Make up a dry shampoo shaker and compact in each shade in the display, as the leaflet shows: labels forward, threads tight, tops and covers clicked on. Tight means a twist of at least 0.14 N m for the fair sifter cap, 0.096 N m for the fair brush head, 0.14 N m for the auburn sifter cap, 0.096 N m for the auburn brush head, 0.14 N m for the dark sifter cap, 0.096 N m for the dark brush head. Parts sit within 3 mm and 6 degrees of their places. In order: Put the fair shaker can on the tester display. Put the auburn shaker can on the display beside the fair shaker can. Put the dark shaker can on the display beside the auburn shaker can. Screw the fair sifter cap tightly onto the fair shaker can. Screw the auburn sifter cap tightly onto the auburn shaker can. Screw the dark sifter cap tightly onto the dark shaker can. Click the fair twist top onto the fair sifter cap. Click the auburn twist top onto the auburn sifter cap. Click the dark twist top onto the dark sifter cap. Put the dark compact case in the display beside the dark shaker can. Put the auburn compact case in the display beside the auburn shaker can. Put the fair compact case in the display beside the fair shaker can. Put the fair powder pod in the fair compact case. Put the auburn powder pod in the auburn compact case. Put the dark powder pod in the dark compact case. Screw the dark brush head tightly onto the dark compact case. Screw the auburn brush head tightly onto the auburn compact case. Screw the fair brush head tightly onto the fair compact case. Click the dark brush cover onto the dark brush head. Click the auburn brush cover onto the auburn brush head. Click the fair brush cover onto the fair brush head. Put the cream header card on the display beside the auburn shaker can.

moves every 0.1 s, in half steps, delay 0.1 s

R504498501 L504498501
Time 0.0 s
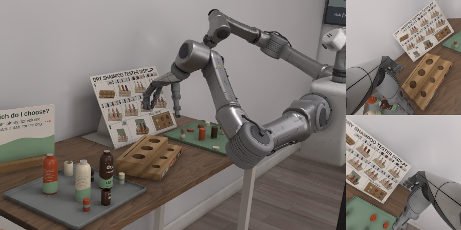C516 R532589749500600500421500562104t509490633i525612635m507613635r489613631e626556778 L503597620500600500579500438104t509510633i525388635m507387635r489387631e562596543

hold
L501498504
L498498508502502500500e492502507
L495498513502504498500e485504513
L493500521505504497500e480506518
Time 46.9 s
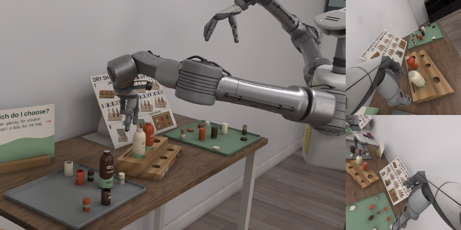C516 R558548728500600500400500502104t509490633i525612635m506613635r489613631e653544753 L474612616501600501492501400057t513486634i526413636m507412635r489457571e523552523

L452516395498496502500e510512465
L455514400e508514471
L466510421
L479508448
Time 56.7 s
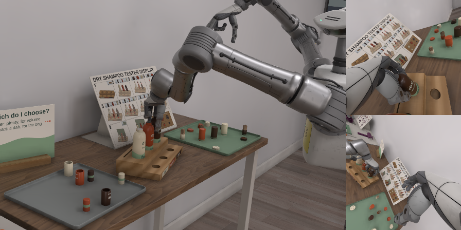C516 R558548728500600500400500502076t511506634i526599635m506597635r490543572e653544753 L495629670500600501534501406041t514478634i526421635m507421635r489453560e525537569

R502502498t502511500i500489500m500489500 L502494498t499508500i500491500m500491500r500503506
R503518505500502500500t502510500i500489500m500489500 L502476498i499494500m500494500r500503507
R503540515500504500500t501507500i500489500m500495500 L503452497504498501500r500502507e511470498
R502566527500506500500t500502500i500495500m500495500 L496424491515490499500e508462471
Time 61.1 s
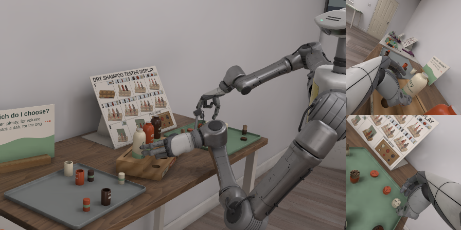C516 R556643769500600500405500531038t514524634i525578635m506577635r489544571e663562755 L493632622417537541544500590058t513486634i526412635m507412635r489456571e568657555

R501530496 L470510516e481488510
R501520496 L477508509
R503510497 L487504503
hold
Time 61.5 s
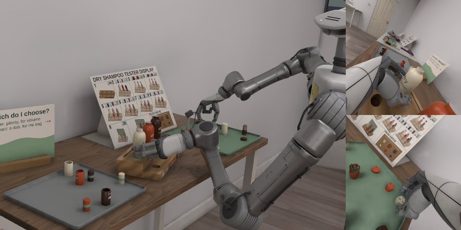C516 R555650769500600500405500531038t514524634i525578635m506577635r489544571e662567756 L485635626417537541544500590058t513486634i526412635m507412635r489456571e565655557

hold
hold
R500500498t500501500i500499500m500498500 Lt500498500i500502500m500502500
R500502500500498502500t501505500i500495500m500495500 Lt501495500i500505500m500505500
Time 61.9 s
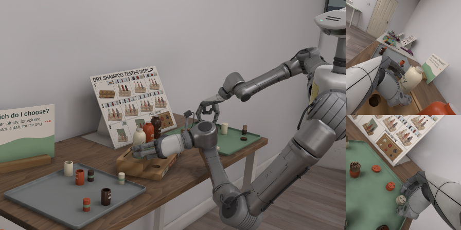C516 R556651769500600500405500531038t514524634i525578635m506577635r489544571e662567756 L485635627417537541544500590058t513486634i526412635m507412635r489456571e565654557

Rt501508500i500492500m500492500 Lt501492500i500508500m500508500
R502500498t502510500i500490500m500490500 Lt502490500i500510500m500510500
Rt501509500i500495500m500495500 Lt500497500i500504500m500503500
Rt500500501m500495500 Lt500496499i500502499m500502499
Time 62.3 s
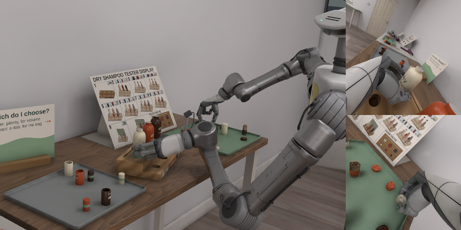C516 R555651769499600500405500531022t515531634i526569636m506568636r489544571e662567756 L485635627417537541544500590041t514478634i526421636m507421635r489456571e565654557

Rt500504499i499498499m500498499r500500499 Lt500490498i499504499m500504498r500500497
R501500496500502500500t501511496i499494498m500495497r500500497 Lt501483497i499507499m500507498
Rt501517494i499492497m500493496 Lt501485497r500500497
R501496496502500500500t501516495r500500497 Lt501484497i499509499m500509498r500500497
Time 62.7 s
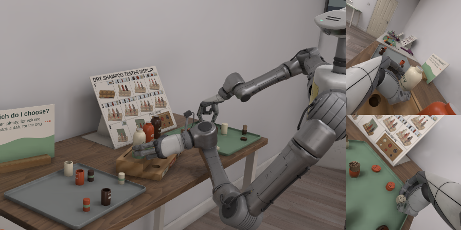C516 R555652769500600500405500531020t515532634i525569635m506567635r489544569e662567756 L485635627417537541544500590038t514476634i525422635m507421635r489456568e565654557

R499476494502496500500t501516496i499491498m500493498r500500497 Lt501485497r500500497
R493454484500492500500t501516496r500500497 Lt501485497r500499497
R479444454500482500500t501516496r500500497 Lt501484497r500499497
R464446422500470500500t501516495m500492497r500501497 Lt501484496r500499497
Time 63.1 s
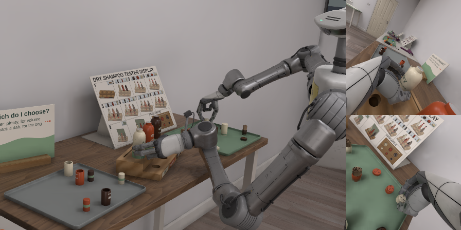C516 R554646767500600500404500527019t516533634i526569635m507567635r489544566e662565756 L485635627417537541544500590038t514476634i525422636m507422635r489456565e565654557

R455452406500462500500t501516495r500501497 Lt501484496m499508498r500499497
R452460403500460500500t501516495r500501497 Lt501484496i500508498
R450464401500460500500t501516495 Lt501484497r500499498
R450464401500460500500t501516495r500501498 Lt500484497r500499499
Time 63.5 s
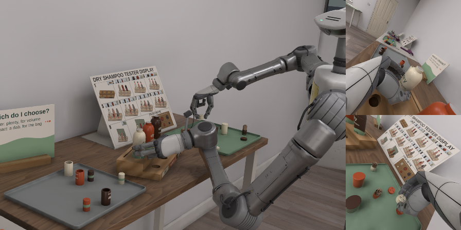C516 R545637748500600501400500501019t516533634i526569636m507567635r489545562e657565756 L485635627417537541544500590038t514476634i526423635m507422635r489455561e565654557

R452464401500462500500t501516495 Lt500484496
R452464401498462500500t501516495r499501499 Lt500483496
R452464401498460500500t501516495e426526500 Lt500483496
R450464401500460500500t501516495r500501500e417522496 Lt500483496
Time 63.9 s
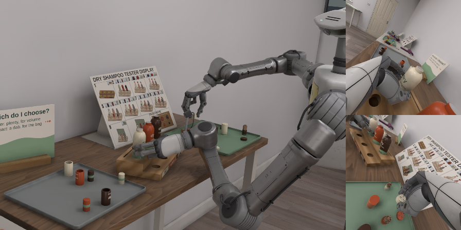C516 R535630728500600500404500473019t516533634i526569636m507567635r489546560e646571757 L485635627417537541544500590038t514476634i526423635m507422635r489454560e565654557

R450464401500462500500t501516495 Lt500483496
R450464401498462500500t501516495 Lt500483496
R452464401498462502500t501516495 Lt500483496
R452466401500462502500t501516495 Lt500483496
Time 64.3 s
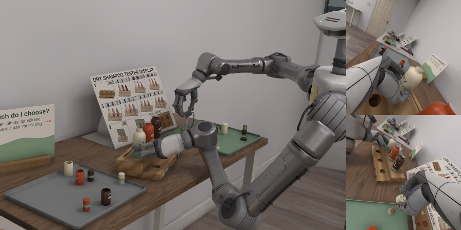C516 R524623707500600500415500447019t516533634i526569636m507567635r489547560e628576755 L485635627417537541544500590038t514476634i526423635m507422635r489454560e565655557

R452466403500462500500t501516495 Lt500483496
R450464401500460500500t501516495 Lt500483496
R452464401500460500500t501516495 Lt500483496
R452464401500462500500t501516495 Lt500483496
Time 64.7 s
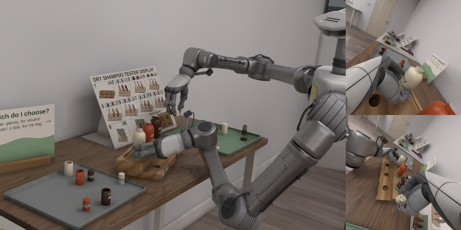C516 R514617687500600500434500425019t516533634i526569636m507567635r489547560e608579749 L485635627417537541544500590038t514476634i526423635m507422635r489454560e565655557

R452464401500462502500t501516495 Lt500483496
R452464401500462502500t501516495 Lt500483496
R452464401500462500500t501516495e400484423 Lt500483496
R452464401500462500500t501516495e404480415 Lt500483496
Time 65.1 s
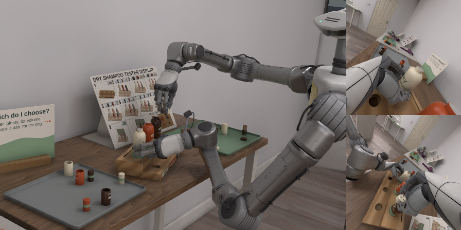C516 R503610667500600500457500410019t516533634i526569636m507567635r489547560e587579737 L485635627417537541544500590038t514476634i526423635m507422635r489454560e565655558

R452466401500462502500t501515495e408478408 Lt500483496m500508498
R452466401500462502500t501515495 Lt500483496
R450466401500462502500t501516495 Lt500483496
R452470401502462502500t501516495m499493497 Lt500484496
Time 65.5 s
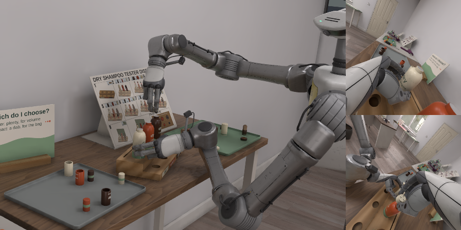C516 R493603646500600500484500401019t516533634i526568636m507567635r489547560e568574718 L485635627417537541544500590038t514476634i526423635m507422635r489454560e565655558

R456494404502462502500t501516495i498491497 Lt500484496
R459516415502466502500t501516495 Lt500484496
R475530447500478500500t501516495m500493497 Lt500483496
R492532480500490500500t501516495 Lt500483497
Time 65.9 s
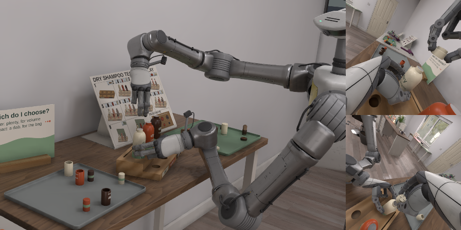C516 R483603628500600500510500401019t516533634i526568635m506567635r489547561e555570693 L485635626417537541544500590038t514477634i526423635m507422635r489454560e565655558

R502524500t501516495 Lt500483496
R503516503t501516495 Lt500483496
R502508500502500502500t501516495 Lt500483496
R502504498t501516495 Lt500483496
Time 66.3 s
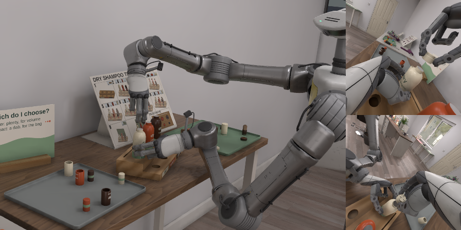C516 R483608627500600500513500401019t516533634i526568635m506567635r489547561e553573689 L485635627417537541544500590038t514477634i526423635m507422635r489454560e565655557

R504502499t501516495 Lt500483496
Rt501516495 Lt500483496
Rt501516495 Lt500483496
Rt501516495 Lt500483496
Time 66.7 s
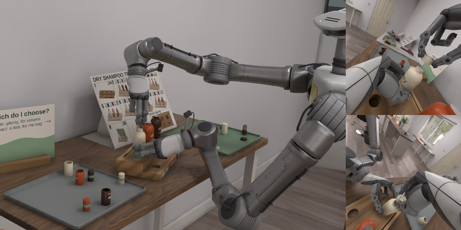C516 R483609627499600500513501401019t516533634i526568635m506567635r489547561e553573689 L485635626417537541544500590038t514477634i526423635m507422635r489454560e565655557

Rt501516495 Lt500483496
Rt501516495 Lt500483496
Rt501516495 Lt500483496
Rt501516495 Lt500483496
Rt501516495 L502498500t500483496
R504498501t501516495 L502498502t500483496
Rt501516495 Lt500483496
Rt501516495 Lt500483496
Rt501515495 Lt500483496
Rt501515495 Lt500483496
R502506500498500500500t501519494i498489496m500492497 Lt500483496
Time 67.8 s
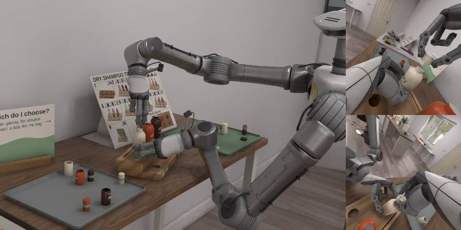C516 R483609627500600500513501401019t516532634i526568635m506566635r489547561e553573689 L485635627417537541544500590038t514477634i526423635m507422635r489454560e565655558

R499516504498500498500t501520494 Lt500483496
R499524504t501520494e496506489 Lt500483496
R500522502498500498500t501520494 Lt500483496
R502518500t501520494 Lt500483496
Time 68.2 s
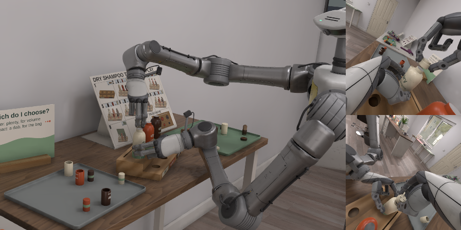C516 R482612628501600500513499401018t516533634i526568635m506566635r489547561e553575689 L484635627417537541544500590038t514477634i526423635m507422635r489454560e565654558

R502516500500500500500t501520494 Lt500483496
R502510500502514500500t501520494 Lt499483496
R504504501500540500500t501520494 Lt499483496
R505500503500568500500t501520494 Lt499483496
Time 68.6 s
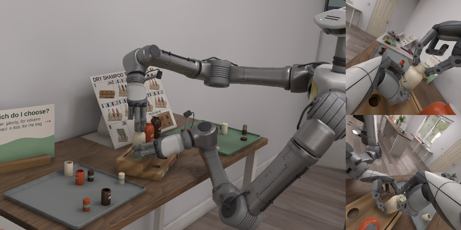C516 R482615628502600500505500400018t516533634i526568635m506566635r489547561e554576689 L485635627417537541544500590038t514477634i526423635m507422635r489454560e565654557

R505500503500590500500t501520494e535510582 Lt499483496
R506500501500602502500t501520494 Lt499483496
R508500500500606502500t501520494 Lt499483496
R509500498498606502500t501520494 Lt499483496
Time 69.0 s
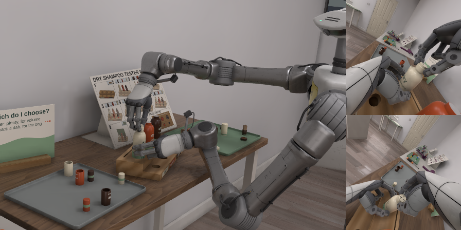C516 R483615628501600500444500417018t516533634i526568635m506567635r489547561e560578705 L485635627417537541544500590038t514477634i526423635m507422635r489454560e565655558

R507500497498606502500t501520494 L500498498t499483496
R505500497500606502500t501520494 Lt499483496
R505500495502606500500t501520494 Lt499483496
R505500495502606500500t501520494 Lt499483497
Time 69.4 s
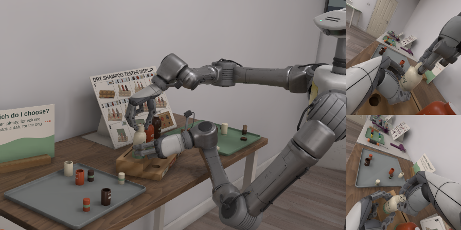C516 R484616628500600498402500478018t516533634i526568635m506567635r489547561e561579707 L485635627417537541544500590038t514477634i526423635m507422635r489454560e565655558

R505500495502606500500t501519494 Lt499483497
R505500495502606500500t500519493m500491496 Lt499483496
R503500495502606498500t500519494e464462406 Lt499483496
R503500495504598499500t500519494e469428411 Lt499483496
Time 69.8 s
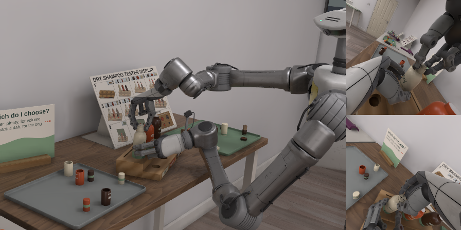C516 R484616628499600497414501551018t516533634i526569635m506567635r489547561e555581693 L485635627417537541544500590038t514477634i526423635m507422635r489454560e565655558

R503500497504584499500t500519494e477420421 Lt499483496
R504498499502558498500t500519494e486442442 Lt499483496e500496500
R504498501502528498500t500519494m500492497 Lt499483496
Rt500519494 Lt499483496
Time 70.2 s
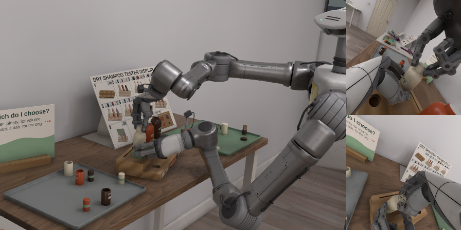C516 R484616627499600499451500587018t516533634i526568635m507566635r489547561e551567678 L485635626417537541544499590038t514477634i526423635m507422635r489454560e565654558

R502500500500502500500t500519494 Lt499483496
Rt500519494 Lt499483496
Rt500519494 Lt499483496
Rt500510497i499494498m500496498 Lt499483496
Rt500501500i500499500m500499500e500486498 Lt499483496
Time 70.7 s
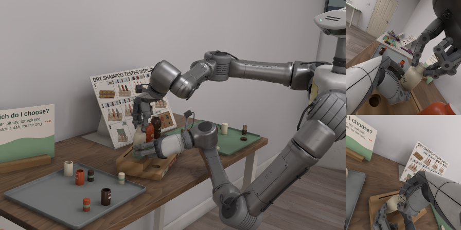C516 R484616627499600499452500588018t516533634i526568635m507567635r489547561e550567677 L485635627417537541544500590038t514477634i526423635m507422635r489454560e565654558

Rt500499500i500501500m500501500 Lt499483496
Rt500499500e500484498 Lt499483496
Rt500499500i500501500m500501500e500484498 Lt499483496
Rt500499500m500501500e499480494 Lt499483496
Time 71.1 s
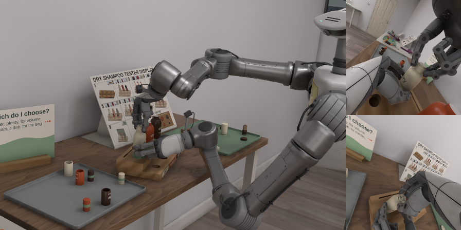C516 R484616627499600499452500588022t515531634i526571635m507568635r489547561e550564677 L485635627417537541544499590038t514477634i526423635m507422635r489454560e565655558

Rt499496500i500504500m500505500 Lt499483496
Rt499494500i499508500m500509500r500498505 Lt499483496
R504496501500486500500i499508500m500507500r500497507 Lt499483496
R504498501500460500500i500503500m500503500r500497507 Lt499483496
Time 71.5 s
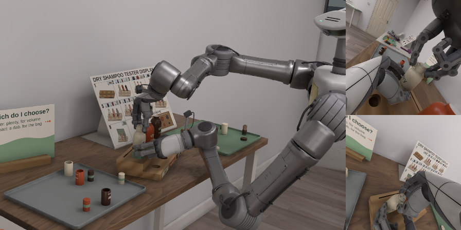C516 R484616627499600499452500588030t515528634i526575635m507574635r489546562e551561676 L485635627417537541544499590038t514477634i526423635m507422635r489454560e565655558

R503498503500432500500i500499500r500499506e516488565 Lt499483496
R503498505500410500500 Lt499483496
R503496505498398500500i500498500 Lt499483496
R503498505498396500500i500499500r500500501e535510594 Lt499483496
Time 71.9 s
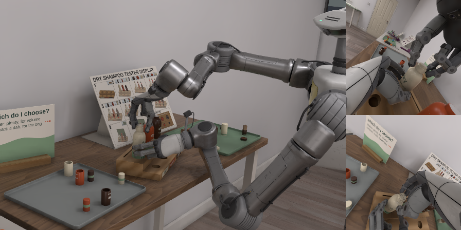C516 R484616627500600500420500559036t514525634i525577635m507577635r489543570e554559688 L485635627417537541544500590038t514477634i526423635m507422635r489454560e565654558

R502498502498396502500 Lt499483496
R502498502498394502500e535508573 Lt499483496
R502498502498394502500 Lt499483496
R502496502498396500500 Lt499483496
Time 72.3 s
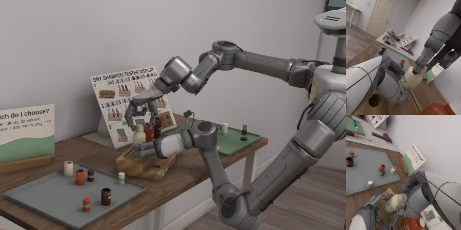C516 R484616628501600500401501488035t514525634i525577635m507577635r489543571e560560705 L485635627417537541544500590038t514477634i526423635m507422635r489454560e565654558

R500496502496398499500 Lt499483496
R498494500496400501500 Lt499483496
R498496500498402502500 Lt499483496
R498498498498400500500 Lt499483496i498508498
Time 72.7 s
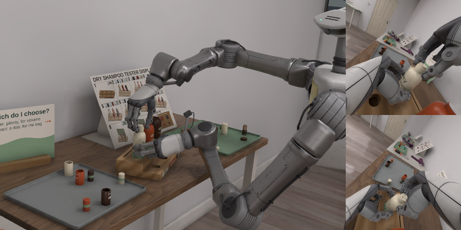C516 R484616629501600501434501425035t514525634i525577635m507577635r489543571e563560709 L485635627417537541544500590038t514477634i526423635m507422635r489454560e565654558

R499496496498398500500 Lt499483496
R501498494498396500500 Lt499483496
R504496493498400500500 Lt499483497
R504498493500412498500 Lt499483497
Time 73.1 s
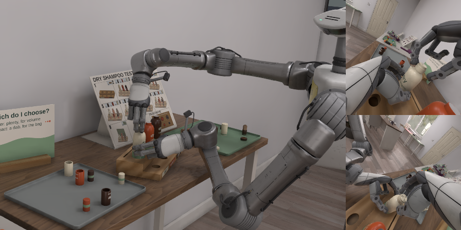C516 R483616629499600500500500400035t514525634i525576635m507577635r489543571e556568696 L485635627417537541544500590038t514477634i525423635m507422635r489454560e565654558

R505498495502434498500e470480377 Lt499483497
R507498497502466498500 Lt499483496i500508499
Lt499483496m500507498
Lt499483496
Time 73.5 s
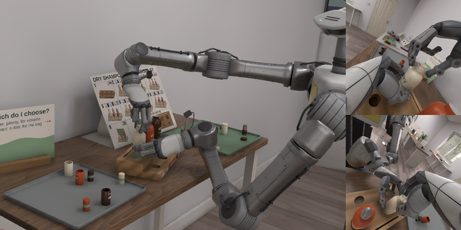C516 R483616627500600499546499411035t514525634i525576635m507577635r489543571e550566677 L485635626417537541544499590038t514477634i525423635m507422635r489454560e565654558

Lt499483496
R502498498t500502500i500497500m500497500 Lt498483496
R501498496500498500500t501506500i500494500m500494500 Lt498483496
R499498496t501509500i500491500m500491500 Lt498483496
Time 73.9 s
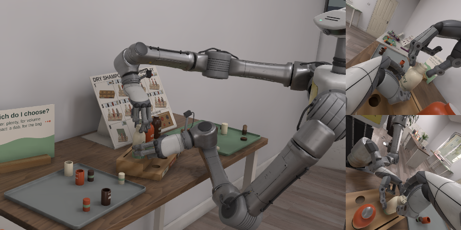C516 R483616628500600500546500411035t514525634i525576635m507576635r489543571e550566676 L485635627417537541544500590038t514476634i526423635m507422635r489454560e565654558

R500498498500500500500i500495500m500496500 Lt498483496
Rt500503499i500500499m500500499 Lt498484496
Rt500509497i499498498m500498498r500500497 Lt498484496
Rt501517494i499493497m499494497 Lt498484496
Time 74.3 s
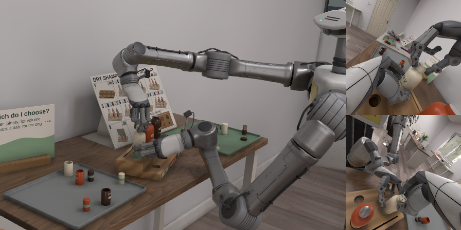C516 R482616627500600500546499411023t515531634i526570635m507570635r489543571e550565673 L485635627417537541544499590038t514476634i526423636m507422635r489454560e565654558

Rt501517495i499492498r500500497 Lt498484496
Rt501517495i499489498m500492498r500500497 Lt498484496
R506498499t501517495r500500497 Lt498484496
R506498499500510500500t501517494i498489497r500500497 Lt498484497
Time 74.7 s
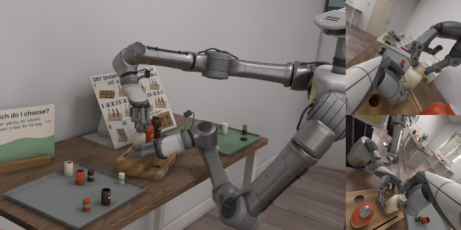C516 R482616627500600500546500411019t516534633i526570635m506568634r489543568e550565673 L485635626417537541544499590038t514476634i526422636m507422635r489454560e565655558

R504498501500536500500t501518494r500501497 Lt498484497
R503498503500566500500t501519494m499493497r500501497e521502601 Lt498484497
R505498505500588500500t501519494r500501497 Lt498484496
R505498505498602502500t501519494 Lt498484496
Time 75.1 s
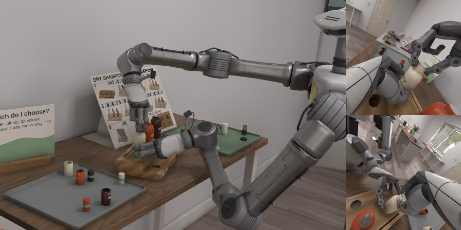C516 R482616627500600501524501403019t516533633i525569635m507567634r489544563e552566685 L485635626417537541544499590038t514476634i526422636m507422635r489454560e565655558

R506498501498608502500t501519494r500501498e546458598 Lt498484496
R506498499498604502500t501519494e539424562 Lt498484496
R506498499498596502500t501519494r500502499 Lt498484497
R504498499497588503500t501519494e521428509 Lt498484497
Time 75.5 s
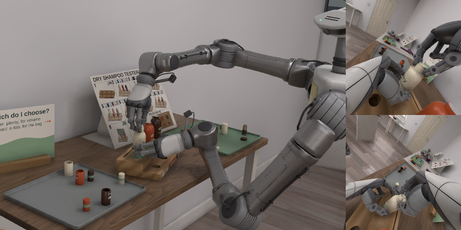C516 R483616628501600501452502412019t516533633i525568635m506567634r489545561e561556705 L485635627417537541544500590038t514476634i526423636m507422635r489454560e565654557

R504498499499586504500t500519494 Lt498484497
R506498499500586502500t500518494 Lt498483496
R504498499500592502500t500518494e488490473 Lt498483496
R502500498500600500500t500518494 Lt498483496
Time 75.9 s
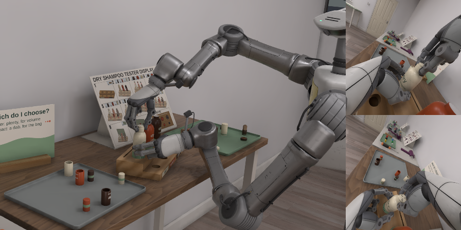C516 R483616628501600500410501457019t516533633i525569635m506567634r489547560e563545705 L485635627417537541544500590038t514477634i526423635m507422635r489454560e565655558

R503498497502606500500t500518494 Lt498483496
R505498497502608500500t500518494e467492417 Lt498483496
R505498497502608500500t500518494 Lt498483496
R503498497504608501500t500518494e467500392 Lt498483496
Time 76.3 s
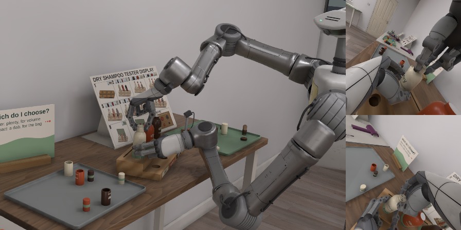C516 R484616628501600498404501529018t516533633i525569635m506567634r489547560e558543693 L485635627417537541544500590038t514477634i526423635m507422635r489454560e565655558

R503498497504608499500t499518494 Lt498483496
R503498497504608499500t499518495 Lt498483496
R505498497502604498500t499518495e479528391 Lt498483496
R505498497502590498500t499518495 Lt498483496
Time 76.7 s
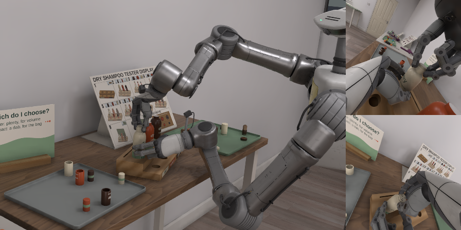C516 R484616628500600498452501588018t516533633i526569635m506567634r489547560e553545673 L485635627417537541544500590038t514477634i526423636m507422635r489454560e565654558

R504498499502566498500t499518494e493516421 Lt498483496
R504498499502534498500t499518494 Lt498483496
Rt499518494 Lt498483496
R505498503502502500500t499518494 Lt498483496
